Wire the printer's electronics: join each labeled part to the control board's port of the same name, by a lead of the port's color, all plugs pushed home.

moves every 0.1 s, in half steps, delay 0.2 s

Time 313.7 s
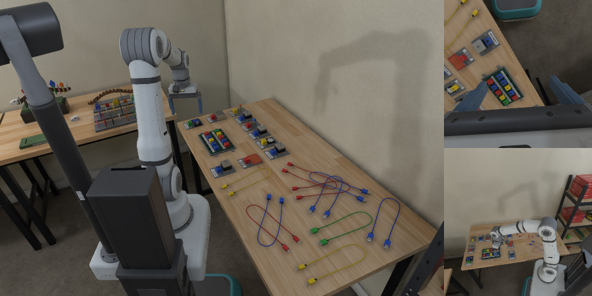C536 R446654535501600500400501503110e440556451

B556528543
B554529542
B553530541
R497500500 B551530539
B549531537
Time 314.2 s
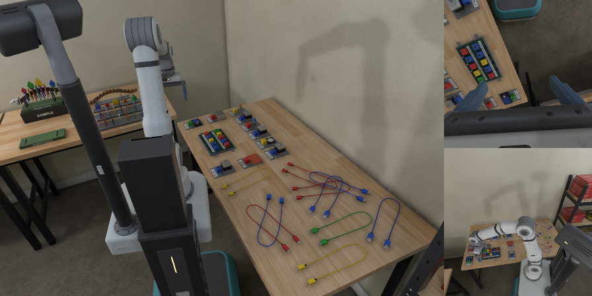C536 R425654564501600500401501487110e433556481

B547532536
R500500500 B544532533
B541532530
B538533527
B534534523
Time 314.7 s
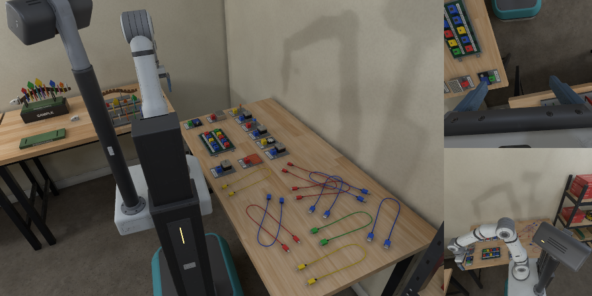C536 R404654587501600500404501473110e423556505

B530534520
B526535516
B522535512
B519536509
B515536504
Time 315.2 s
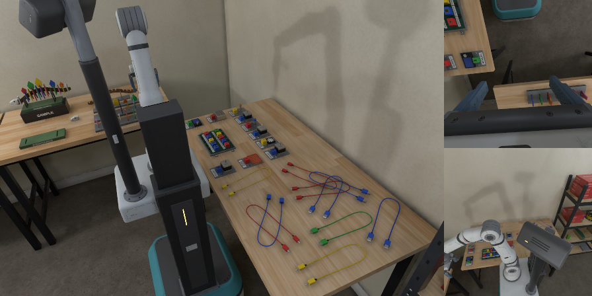C536 R388654600501600500407501464110e414556521

B512537499
R502500499 B508537495
B505538491
hold
hold
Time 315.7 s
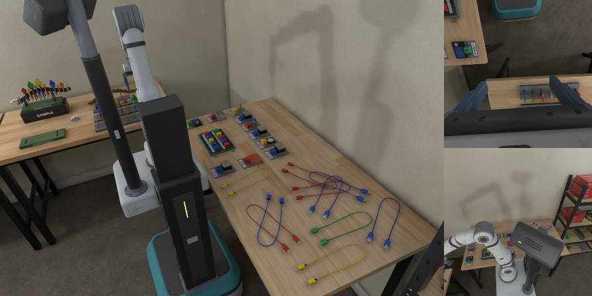C536 R381655604501600500408501460110e411556526

hold
hold
hold
hold
hold
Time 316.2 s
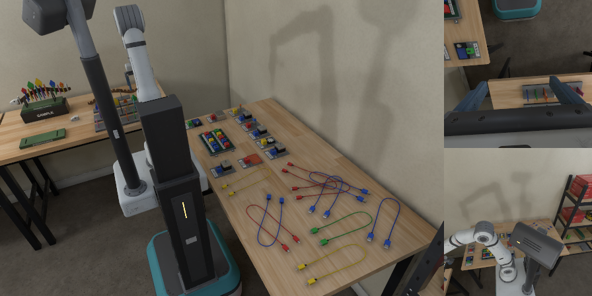C536 R384654605501600500407501462110e412556526

B500500500 E497500
E485500
E464499
E439499
E412499
E387499
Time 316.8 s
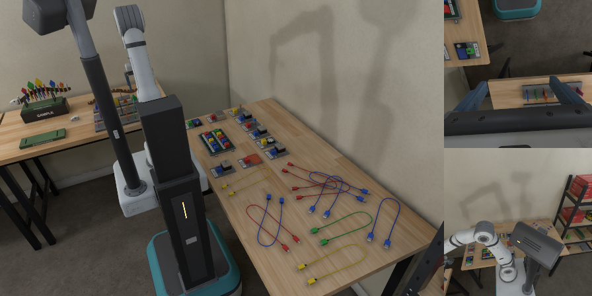C536 R384654605501600500407501462110e412556526

E364498
E345498
E331497
E321497
E316497
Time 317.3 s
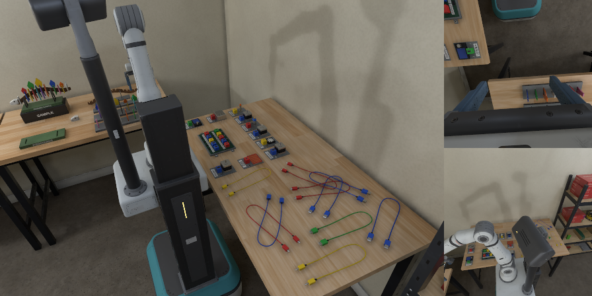C536 R384654605501600500407501462110e412556526

E315497
E320498
E329498
E344498
E362498
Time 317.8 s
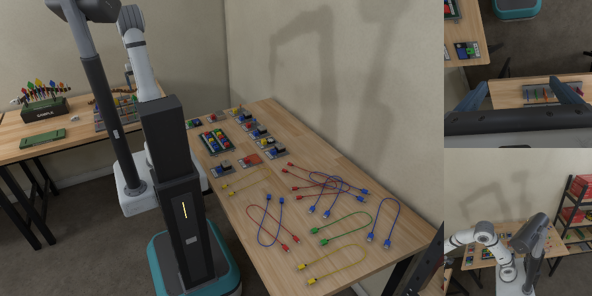C536 R384654605501600500407501462110e412556526

E384498
E410499
E437499
hold
hold
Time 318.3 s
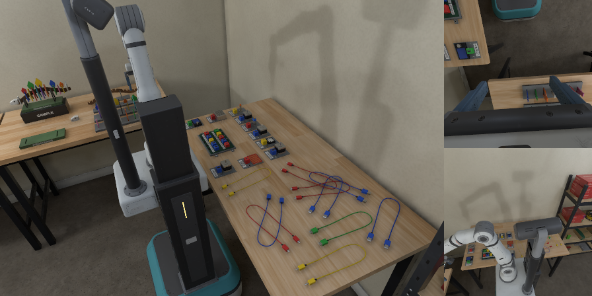C536 R384654605501600500407501462110e412556526

hold
hold
hold
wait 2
R514506494500490500460
R531516486500480500460
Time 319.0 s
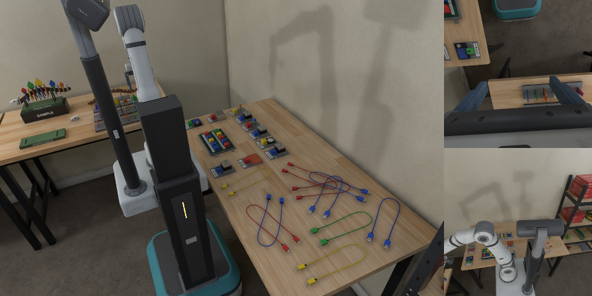C536 R384654605501600500407501462110e412556526

R552524480500470500460
R566530474500460500460
R583540469500450500460
R595548462498444499460
R605550459498442499460
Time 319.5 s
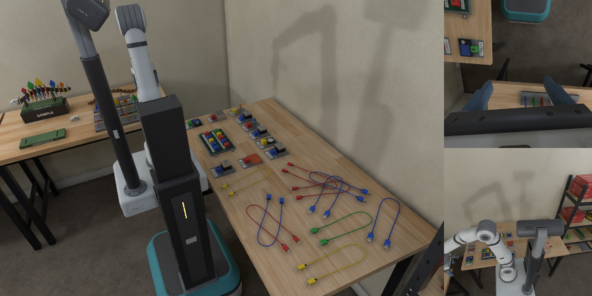C536 R395660600500600500420500440082e416555522

R607552457500440500462
R609552458500440500500
R609552458500442500500
R609554458500444500500
R609554458501446498500
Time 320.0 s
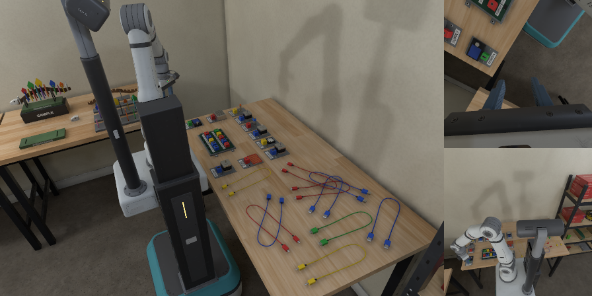C536 R422674589500600499460499408037e421554520

R609552458501448498500
R608552460501450498500
R601548462500452500500
R592544465501456498500
R578538471501462498500
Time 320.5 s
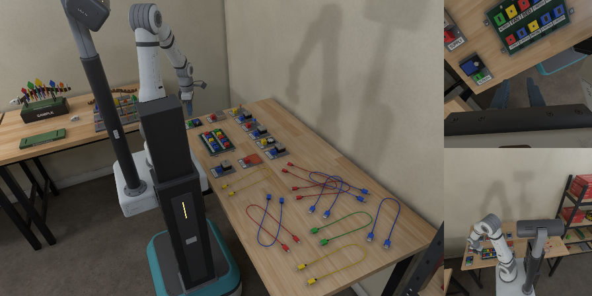C536 R449687578499600499506499400030e431556526

R566532476501470498500
R551524482501476498500
R538518484501482498500
R521510492501488498500
R509504498501496498500
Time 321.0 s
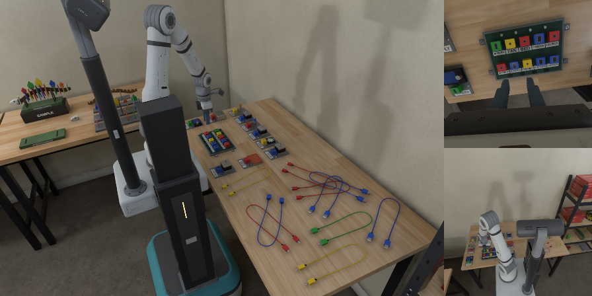C536 R466695572499600500532500405030e439558530

hold
hold
R500482500
R505466497502504499500
R521464487502512501500
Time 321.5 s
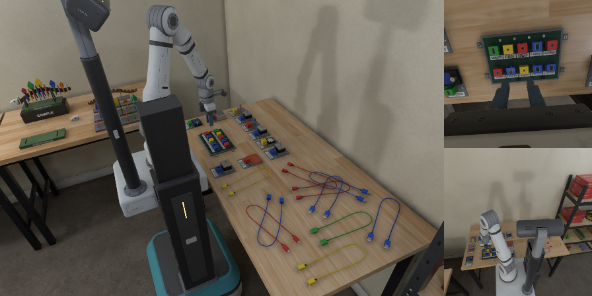C536 R468696571500600500537500407030e440558530

R539476474501520504497
R562494460495528509500
R578508449492536514500
R591516440490544518500
R599518434490546520500
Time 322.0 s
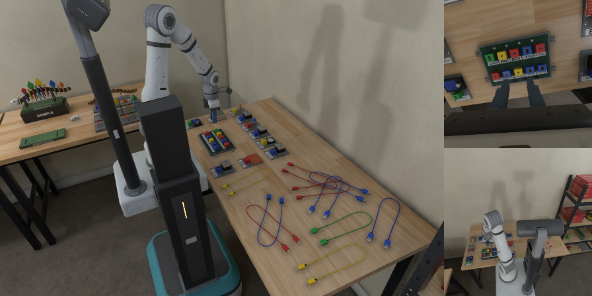C536 R478691565496600500521501402027e444558525

R604520431492546520500
R606520434496544520500
R606520434499540518500
R606518434501538517500
R607520436504536516500
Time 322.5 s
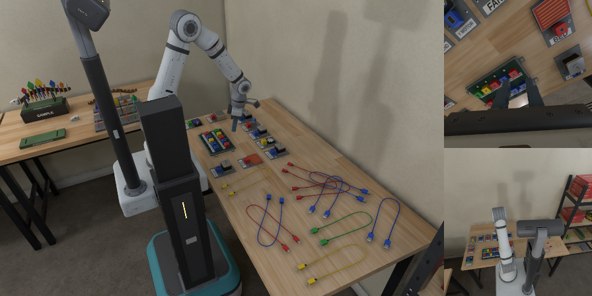C536 R504695548477597500482495402027e468567523

R607520436506534514500
R607520436507530511500
R607518436508528509500
R606518440510524507500
R603518442511522505500
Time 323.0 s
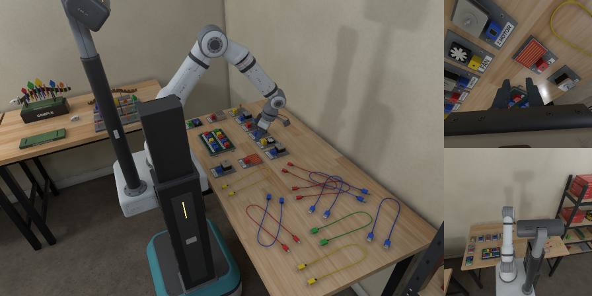C536 R531700531466593513454496411027e489580512

R593520447510518503500
R579522453510514503500
R555530469509510505500
R533540481506506506500
R514540494505502506500
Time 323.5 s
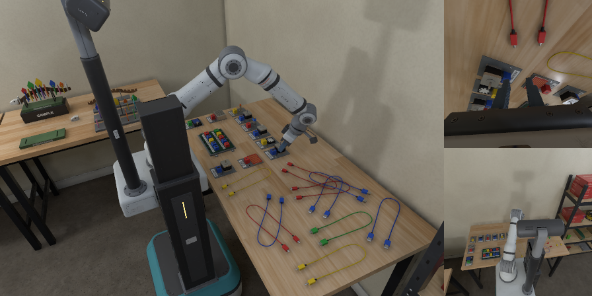C536 R555705517465589527440501420027e504597501

R504534499503502505500
R500520500
R498508501499500502500
hold
hold
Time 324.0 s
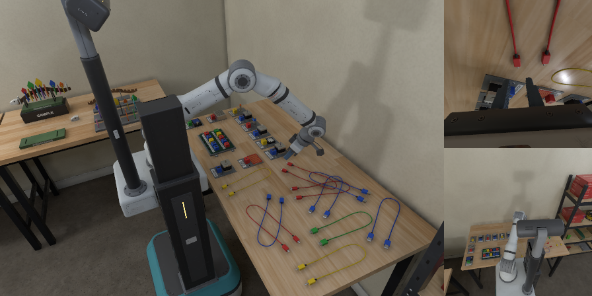C536 R558713516461587531438500422027e509604500

R511508491507502511500
R520518481517502520500
R521532479523500528500
R512534487523498528500
R502532494515498519500
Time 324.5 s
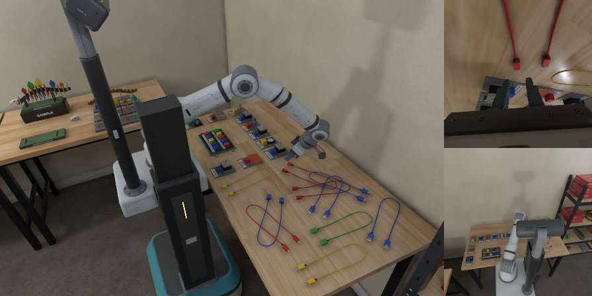C536 R560716513453580537437500422027e514617496

R498526499
R498514501502500501500
hold
hold
R499500502500500500473
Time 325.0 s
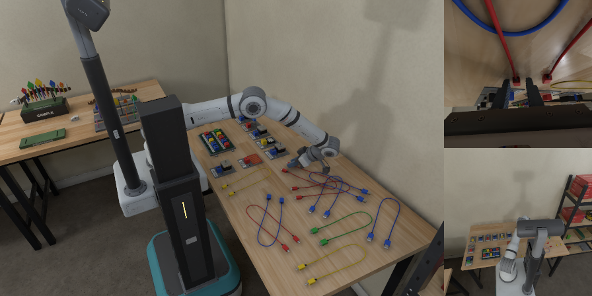C536 R561722513444571544438500421027e518628494

R499500502
hold
hold
hold
hold
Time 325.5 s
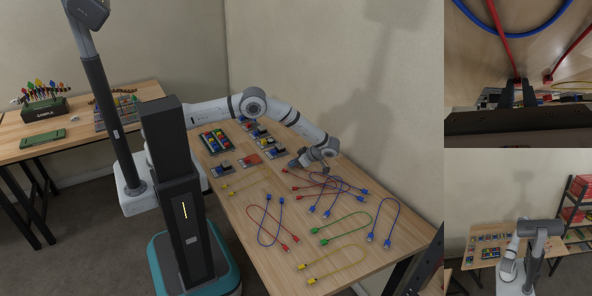C536 R561722513444571544438500421012e518628494

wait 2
R500480500498500499500
R501458498496500499500
R501432496487504496500
R505416491479506494500
R512394481470512489500
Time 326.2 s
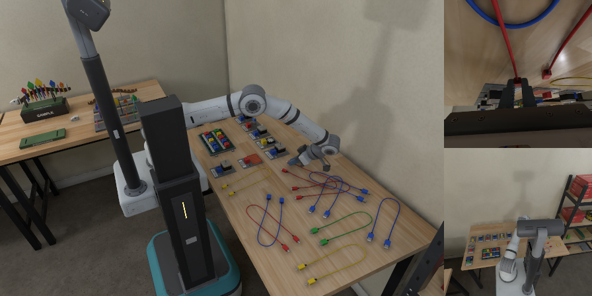C536 R561717512445572542438499422012e516621495

R519380472465516485500
R523370465462518480500
R526370464463520476500
R526370462466522473500
R526370462469524472500
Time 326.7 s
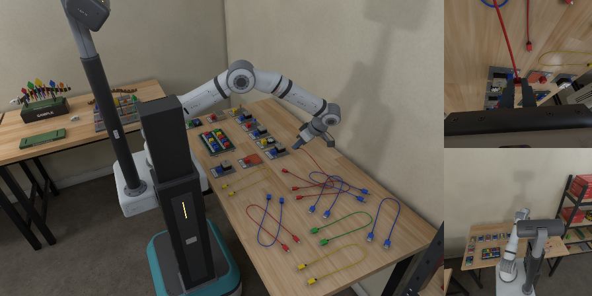C536 R565688506460588525427487433012e503595497

R528368463469526470500
R529368465470528468500
R529368465473528465500
R528370464478528464500
R525382466481526467500
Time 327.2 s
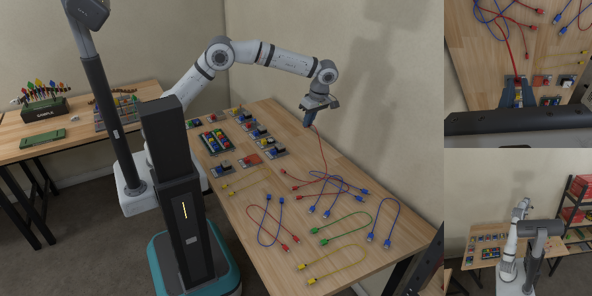C536 R572654496490599505411493455012e486577499

R521396471484524470500
R520414477487520475500
R517424480490516478500
R515430479492516479500
R515430479492516477500
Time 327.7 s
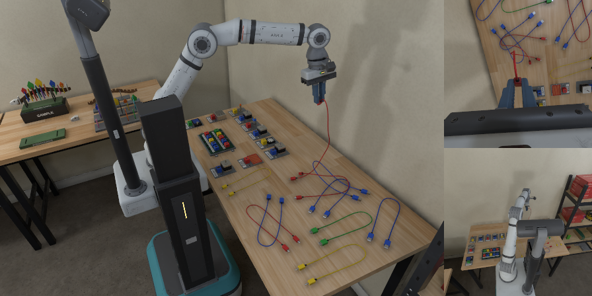C536 R578626489516598490404513474012e476569499

R514428481492516477500
R514428481492516477500
R515432484494514479500
R511434485496514480500
R507442492498510485500
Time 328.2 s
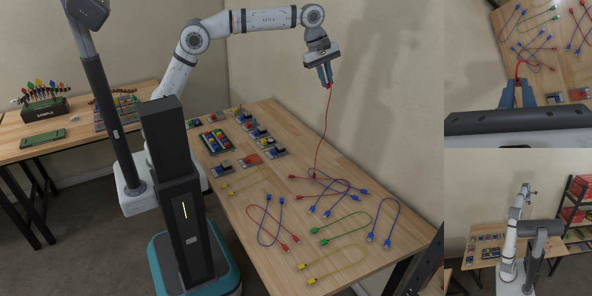C536 R582608484533592480406531487012e470566500

R503454497498504491500
R502474499
hold
R500500500
hold
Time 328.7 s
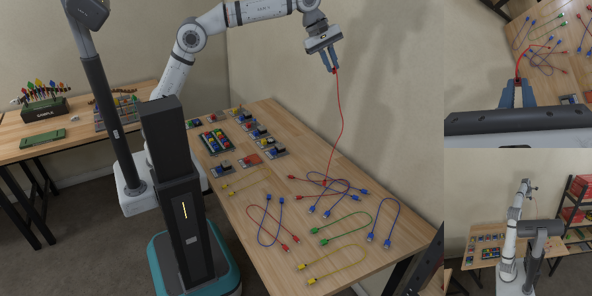C536 R583597482540588476409540491012e469565500

hold
hold
hold
hold
hold
